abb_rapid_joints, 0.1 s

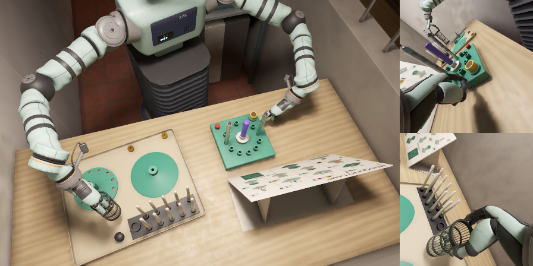R joints 62 84 -36 73 117 -78 9, 592 -485 202, 0 -1 -100, 96 27 -1, 52, tips 13 5 105, 20 70 106, 5 69 105. L joints 59 59 -47 85 127 -76 -35, 546 203 35, 0 -5 -100, -14 99 -5, 0, tips 28 -65 80, 25 -93 102, 5 -34 54. Torso joints 190. Base. Camera 905 -325 1000, -41 22 -89, 49 87 -1
T_ROB_R: MoveAbsJ [62.3,84.4,-35.7,72.9,117.4,-78.1,9.4], vmax, fine, tool0;
T_ROB_R: g_MoveTo 51.6;
T_ROB_R: Set_thumb [12.7,5.4,104.8];
T_ROB_R: Set_index [19.9,69.9,105.5];
T_ROB_R: Set_middle [5.1,69.3,105.2];
T_ROB_L: MoveAbsJ [59.4,58.8,-47.0,84.5,126.9,-75.7,-35.0], vmax, fine, tool0;
T_ROB_L: g_MoveTo 0.0;
T_ROB_L: Set_thumb [27.7,-65.5,79.5];
T_ROB_L: Set_index [24.8,-93.3,101.5];
T_ROB_L: Set_middle [4.5,-33.7,53.5];
Set_torso [189.9];
Set_base [0.0,0.0,0.0];

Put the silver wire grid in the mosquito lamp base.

T_ROB_R: MoveAbsJ [67.2,84.8,-38.7,80.4,117.6,-80.0,17.2], vmax, fine, tool0;
T_ROB_R: g_MoveTo 36.7;
T_ROB_R: Set_thumb [12.8,16.1,104.7];
T_ROB_R: Set_index [20.0,65.5,105.3];
T_ROB_R: Set_middle [5.1,62.7,104.1];
T_ROB_L: MoveAbsJ [59.9,58.7,-48.3,84.5,124.8,-76.2,-34.1], vmax, fine, tool0;
T_ROB_L: Set_thumb [27.7,-65.4,79.5];
T_ROB_L: Set_index [21.8,-69.3,105.5];
T_ROB_L: Set_middle [4.4,-34.2,53.9];
Set_torso [187.9];
Set_base [-0.1,0.0,0.0];
